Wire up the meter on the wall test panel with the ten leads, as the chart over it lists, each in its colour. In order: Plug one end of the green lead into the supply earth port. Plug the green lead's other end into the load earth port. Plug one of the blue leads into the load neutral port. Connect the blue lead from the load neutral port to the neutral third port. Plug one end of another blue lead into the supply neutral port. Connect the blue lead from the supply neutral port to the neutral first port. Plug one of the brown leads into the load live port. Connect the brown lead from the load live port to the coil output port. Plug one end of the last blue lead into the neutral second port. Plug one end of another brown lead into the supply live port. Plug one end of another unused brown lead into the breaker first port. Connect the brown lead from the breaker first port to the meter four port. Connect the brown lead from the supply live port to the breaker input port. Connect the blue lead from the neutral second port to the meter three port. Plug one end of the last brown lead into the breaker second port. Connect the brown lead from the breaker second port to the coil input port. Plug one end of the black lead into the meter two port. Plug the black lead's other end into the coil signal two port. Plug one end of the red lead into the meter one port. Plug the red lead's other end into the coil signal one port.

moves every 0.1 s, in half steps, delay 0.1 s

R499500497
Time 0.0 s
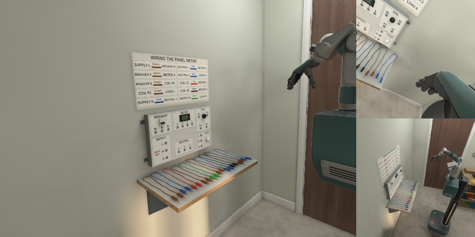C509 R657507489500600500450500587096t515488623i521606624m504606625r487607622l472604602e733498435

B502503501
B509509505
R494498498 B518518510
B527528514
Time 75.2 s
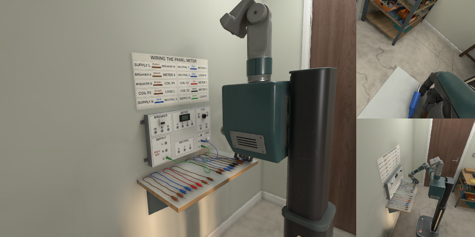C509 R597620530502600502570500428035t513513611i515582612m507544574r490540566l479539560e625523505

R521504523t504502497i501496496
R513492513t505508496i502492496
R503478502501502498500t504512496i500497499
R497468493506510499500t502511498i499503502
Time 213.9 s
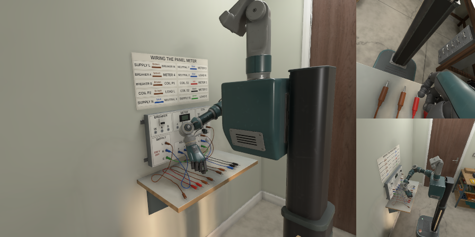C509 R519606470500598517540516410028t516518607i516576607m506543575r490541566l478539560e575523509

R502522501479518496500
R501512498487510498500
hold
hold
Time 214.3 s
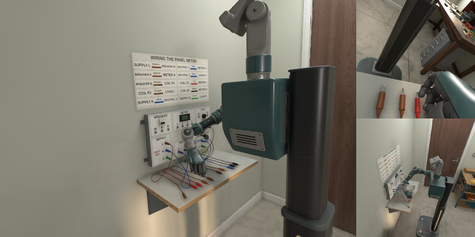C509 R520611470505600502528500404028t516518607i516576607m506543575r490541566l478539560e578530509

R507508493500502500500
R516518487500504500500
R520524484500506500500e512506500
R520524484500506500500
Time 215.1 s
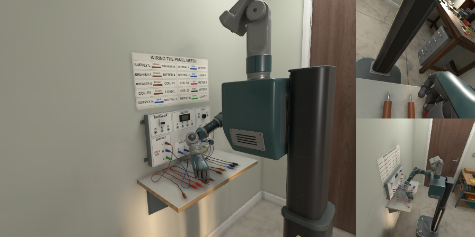C509 R525618466504600501523500403028t516518607i516576607m506543575r490541566l478539560e582532509

R500512500500488500500
R498504503500476500500
R495500508501476498500
R491500513501480498500
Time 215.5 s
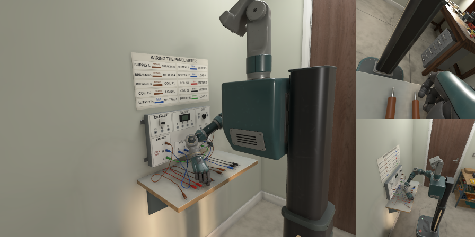C509 R525621467504600501532500405028t516518607i516576607m506543575r490541566l478539560e579534508

R488500518500488500500
R485500523
R485500523
R487496520502502501500t501503500i500497500
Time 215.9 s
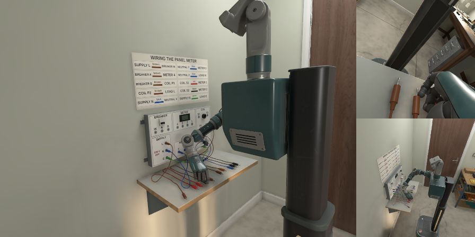C509 R522621471505600502540500408028t516518607i516576607m506543575r490541566l478539560e575534508

R491484511502512501500t501509500i500492501
R499474502500522500500t501507500i500498500
R503472495502530497500t500509497i501492497m500500497r500500498l501500498
R505474492504534493500t500499500i501496500m500500499r500499500l501500500
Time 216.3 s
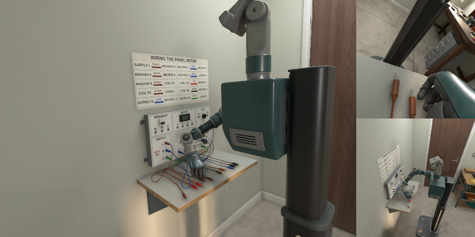C509 R520618474504600502532500405018t517524607i517571608m506543575r490541566l478539560e577533508

R510480485507536490500i500496501
R515486481508540484500t500499501i500498501r500500501l500500501
R518490480506542480500t500503500i500498500m500500501
R515492484504544479500t501505498i501495498r500500499
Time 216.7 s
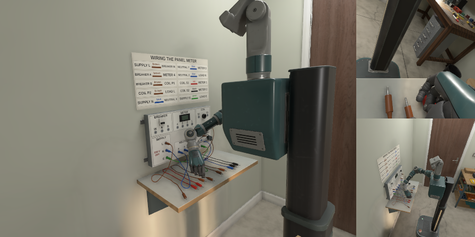C509 R523614472513599504505504400016t517524607i517567608m506543573r490540566l479539559e582529510

R514494490502544479500t501513495i502487494m500500498r500500497l500500498
R509496497499544480500t500501500i500498500m500501500r500501500l500501500
R503498507494544480500i499505502r500500501l500500501
R493500517490542482500m500500502
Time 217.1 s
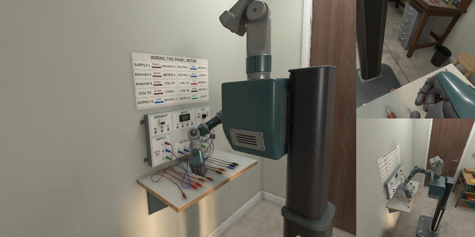C509 R527613470529596499473507404002t517534604i519558604m506543572r490540564l479539558e586528510

R484502528487540484500
R477502535484536485500
R480502530481532485500
R487502520481526490500
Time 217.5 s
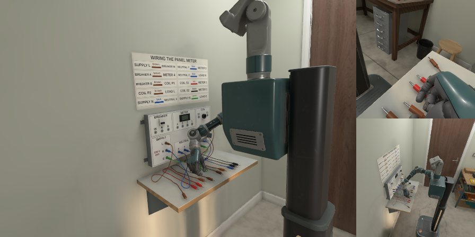C509 R524613475538590480446504416011t517529606i517566607m506543574r490540566l478539560e587531510

R495502508489516495500
R499500502
hold
hold
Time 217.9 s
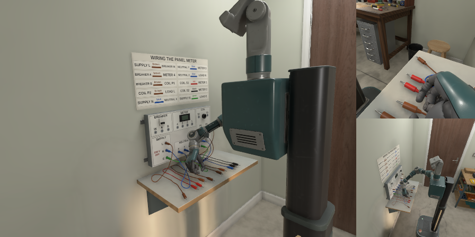C509 R522613478539586467436500423011t517529606i517566607m506543574r490540566l478539560e588533510

R498508489500504500500i500499500
R495518482500510500500
R497524479501512498500e501508498
R497526479501510498500e497510498
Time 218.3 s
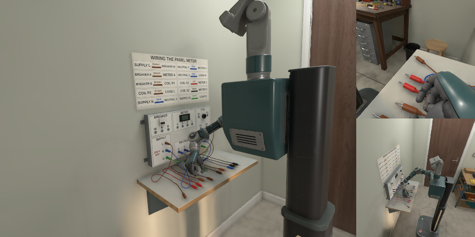C509 R522616475538586465432500426011t517529606i517565607m506543574r490540566l478539560e588535509

R495524485500506500500e495512497
R498524492
R499520497502502501500
R501516498t500502500i500498500
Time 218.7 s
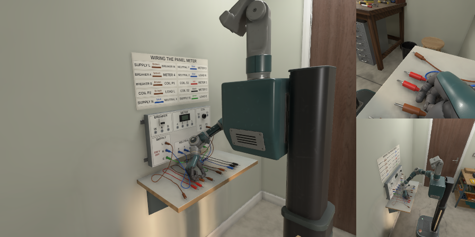C509 R521621473537586464430500429011t517529606i517565607m506543574r490540566l478539560e587537509

R501508498t500504500i500495500
hold
R501506496t500504500i501495500
Ri501495500
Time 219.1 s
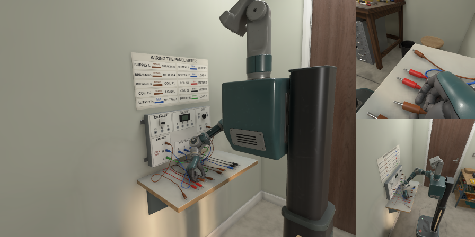C509 R521622473536586464429501429007t518530606i518562607m506543574r490540566l478539560e587537508

hold
Rt499503501i500496501
Rt499499500i499500500
R502504497t499504498i500496498m500500499r500500499l500500499
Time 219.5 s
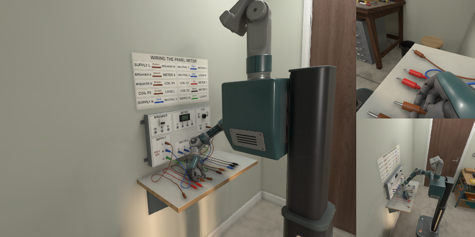C509 R521622473536586464429500430003t519532606i519558608m506543574r490540566l478539560e587538508

Rt500509496i502492496m500500497r500500497l501500497
Rt500511496i502490495
Rt501512495i502489494m500500497r500500497l501501497
R502494497t501519490i503482489m500500497r500500497l501500497
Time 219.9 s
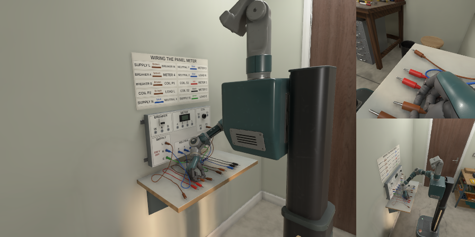C509 R521622473536586464429500429001t519534605i519556607m506543571r490540563l479539557e587538508

R501484496t502523487i504479486m500500497r500500497l500500498
R501472496500496500500t502522487m500500497r500500497l500500498
R502464494503494499500t502518489i504482488m500500497r500500497l500500498
R501460491510486499500t501514492i503486491m500500497l500501498
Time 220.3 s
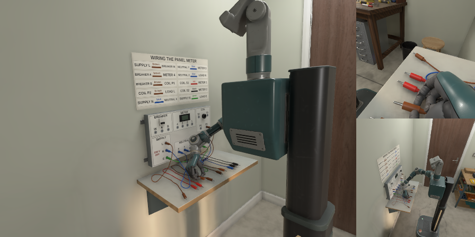C509 R521618473537586465430501428000t518535606i519556608m506543568r490540560l479539554e587536509

R500456488516476498500t501512494i503488493m500500497r500501497l500501498
R500452486517466499500t501514492i503486491m500500497l500501498
R499450483519458500500t502517491i504484490m500501498
R500448481519454503500t502519489i504482488r499502499l500501499
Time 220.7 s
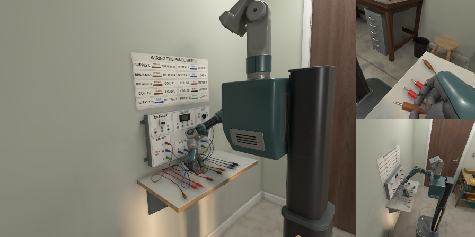C509 R522609472542589483446510416000t518535606i518556608m506543564r491541557l478541552e584528510

R500446481517450504500t503521487i505480486m500502499
R500446481514448504500t502519489i504482488
R497448483511448505500t503521487i505480486r500501500
R494450487508448503500t502517490i504483489r500501499
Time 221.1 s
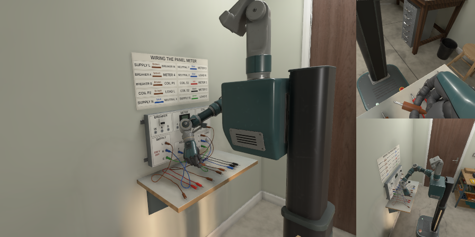C509 R522597470541591510480519404001t518535606i518556608m506545562r490542556l478541551e576518510

R493450488505446503500t501513493i503487492m500500499l500501499
R489452491503446502500t501512494i503488493
R486454496502446501500
R482456498500448500500m500500501l500500501
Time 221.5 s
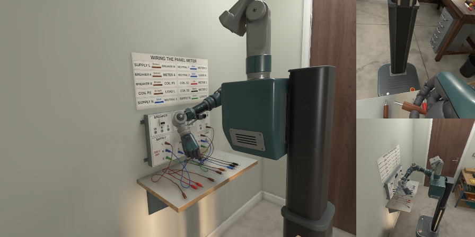C509 R519587469531591528519522404001t518535607i518556608m506545562r490543555l478542550e567511508

R480456501500448500500
R479460503499446497500
R475462505498446496500
R474466507497446493500e456478476
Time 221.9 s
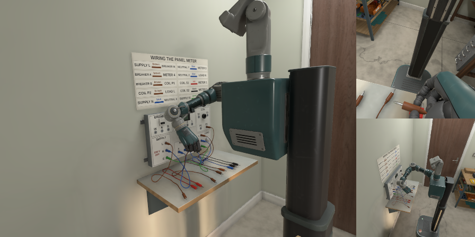C509 R514578470519591537556521420001t518535607i518556608m506545562r490543555l477542551e559506504

R473468508498448492500
R471470512499448490500
R468472515499448490500
R466474519501446491500e462464467
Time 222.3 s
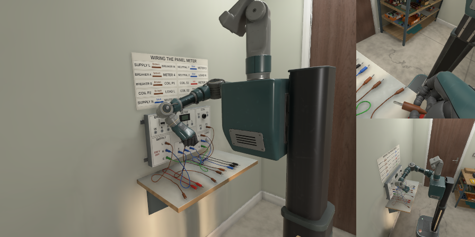C509 R507571473510591540584515447001t518535607i518556608m506545563r490543555l477542551e550502499

R464476522502446489500e458448458
R462478525503448488500e459452456
R461482527506448487500e465470462
R460484531508448488500e471486471
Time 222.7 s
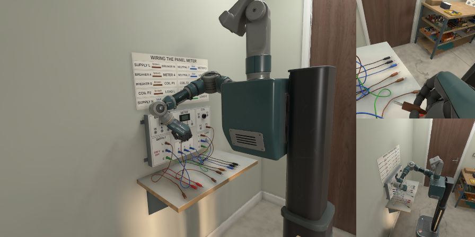C509 R499565479501590544598506484001t518535607i518556608m506545563r490543555l477542551e541493491

R459486533508450488500t501514492i503486491r500500501e478490476
R461490534508450488500t502517490i504484489
R462490535509450489500t502519488i504482487
R466492533511452491500t503521487i505480486
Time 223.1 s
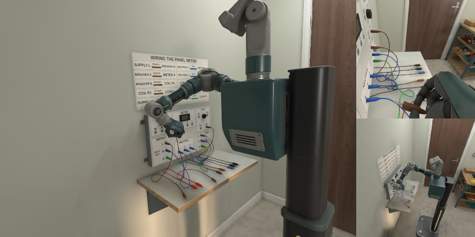C509 R490563487493588547598496522001t518535606i518556608m506545563r490543556l477542551e536490485

R469494530513454492500t503523485i505478484e496496495
R475498524513458494500t503524484i505477483e500498500
R480500520511462495500
R485500516509470497500t503523485i505478483
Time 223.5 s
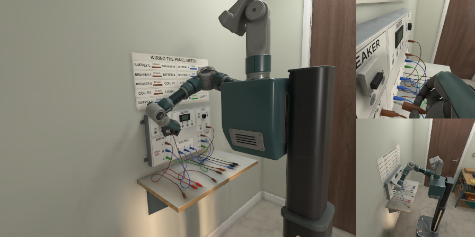C509 R483562494482584550585487552001t518535607i519556609m506545563r490543556l477542551e536488484

R490500512508476498500t502519488i504482487m500500499r500501499l501500499
R494498506506486499500t501514491i503485490m500500498r500501498
Rt501512493i503488492m500500499
Rr499500500
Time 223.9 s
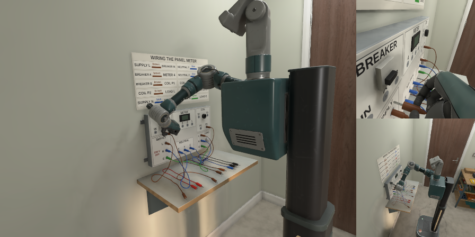C509 R481561497476583551576483563001t518535607i518556609m506545561r490544555l478542550e536487484

Rm500500501r500500501
hold
hold
R501500498
hold
R501500498
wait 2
R499496502
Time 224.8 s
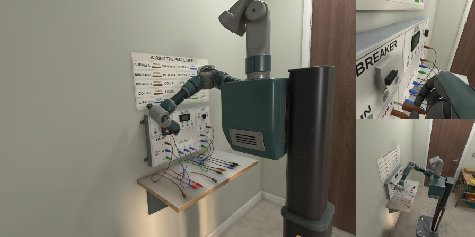C509 R481562497476583551576483563001t518535606i518556608m506545562r490544556l478542550e536487484

R496494507
R493492510
R493492510
hold
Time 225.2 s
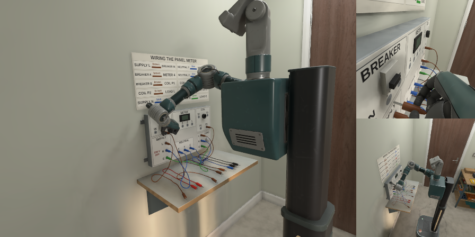C509 R480561499476583551576483563001t518535606i518556608m506545562r490544556l478542550e537486484

hold
hold
R499498497500502500500
R497498501
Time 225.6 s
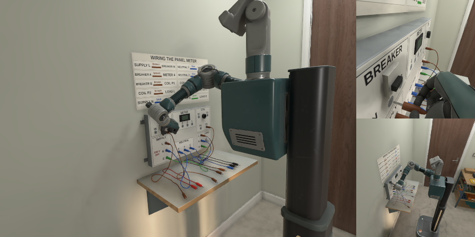C509 R479560499477583551576483563001t518535606i518556608m506545562r490544556l478542550e537486484

R496500502
R496500502
R496498502
R495496504
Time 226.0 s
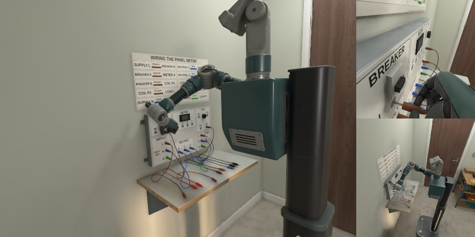C509 R478560500477583551577483562001t518535606i518556608m506545562r490544556l478542550e537487484

R493496503503500502500
R493496503507498507500
R491498506511498509500
R489498509512498510500t502514492i503486491l500500501
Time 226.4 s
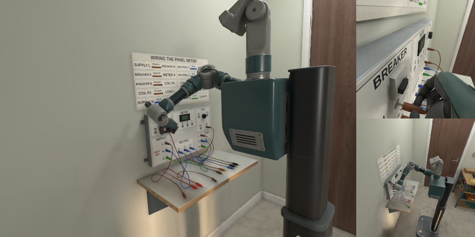C509 R477560502474580554577483562001t517535606i518556608m506545562r490544556l478542550e536487484

R487500508509498508500t503517490i504484489m500500501
R488498507t503519489i504482487e498516506
R487496508502500501500t504521487i505480485e501522510
R486498510t504523485i505478483e499522509
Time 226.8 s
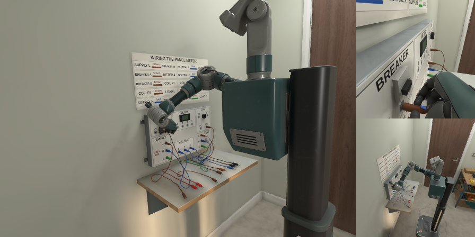C509 R475559503470576557577483562001t517535606i518556609m506545563r490544556l478542551e536488484

R486500510t504524484i506477482
R485498512t504524485
R481498514
R479500517
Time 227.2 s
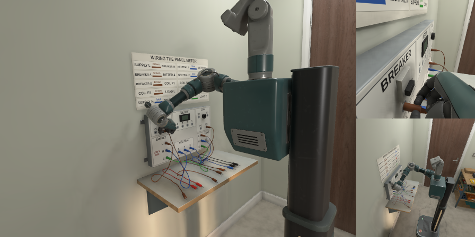C509 R475559504471576557577483562001t516535606i518557609m506545563r490544556l478542551e536491485

R480500520
R478500522
R478500522
R482500520
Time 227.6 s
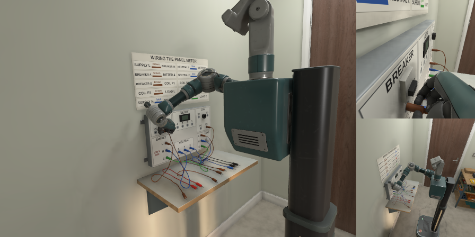C509 R474559504471576558577483562000t513536604i518558609m506545563r490544556l478542551e535491485

R495500508
R507500500
R508500498
hold
